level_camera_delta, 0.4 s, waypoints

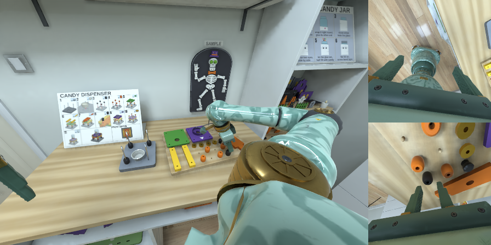R 216 408 440, 41 91 2, -7 1 100, 33. L -280 194 54, 0 100 0, 51 0 86, 110. Base. Head -60 32. Camera 480, 0 53 85, 100 0 0

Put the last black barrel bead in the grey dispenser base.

R501532498501499499500 L500500500 B500500500
